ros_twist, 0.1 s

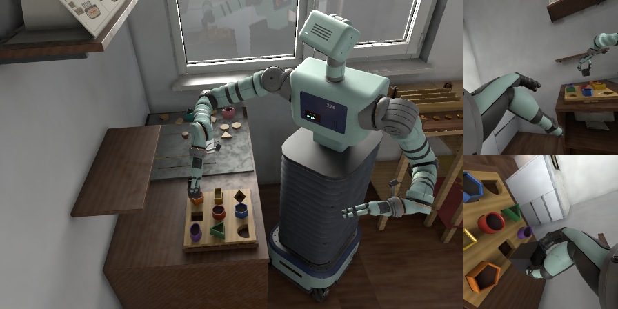R 563 -248 164, 24 -25 -94, 71 71 -1, 37, tips 13 13 104, 21 63 105, 6 63 105. L 312 251 161, 27 -74 -62, -84 14 -53, 81, tips 13 10 103, 18 -89 104, 3 -90 105. Base. Camera 1073 473 1005, -55 -55 -63, -67 74 -6

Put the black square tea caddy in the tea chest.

right_twist: {linear: {x: -0.006, y: 0.001, z: 0.005}, angular: {x: 0.00, y: 0.00, z: 0.00}}
right_gripper: {position: 0.022}
right_thumb: {thumb_x: 0.000, thumb_y: 0.000, thumb_z: 0.000}
right_index: {index_x: 0.000, index_y: 0.000, index_z: 0.000}
right_middle: {middle_x: 0.000, middle_y: 0.000, middle_z: 0.000}
left_twist: {linear: {x: -0.007, y: 0.001, z: 0.002}, angular: {x: 0.00, y: 0.00, z: 0.00}}
left_gripper: {position: 0.081}
left_thumb: {thumb_x: 0.000, thumb_y: 0.000, thumb_z: 0.000}
left_index: {index_x: 0.000, index_y: 0.000, index_z: 0.000}
left_middle: {middle_x: 0.000, middle_y: 0.000, middle_z: 0.000}
cmd_vel: {linear: {x: 0.106, y: 0.110}, angular: {z: 0.01}}
